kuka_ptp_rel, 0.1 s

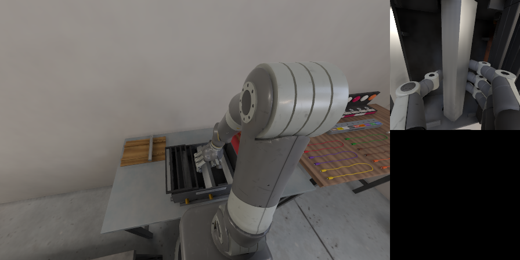R joints 3 8 -6 141 15 41 -131, 388 13 94, 0 24 -97, 1 97 24, 50, tips 0 -37 175, 30 36 178, 0 36 178, -30 36 177. Torso joints 742. Base. Camera 20 142 788, 68 -12 -72, -18 -98 0

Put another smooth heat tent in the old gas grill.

PTP_REL {A1 0.19, A2 0.82, A3 0.17, A4 0.06, A5 0.91, A6 -0.89, A7 -0.53}
GRIP(34.8)
SET_thumb({thumb_x 0.0, thumb_y -3.5, thumb_z 2.0})
SET_index({index_x 0.0, index_y 1.8, index_z 0.9})
SET_middle({middle_x 0.0, middle_y 2.3, middle_z 0.9})
SET_ring({ring_x 0.0, ring_y 2.3, ring_z 0.9})
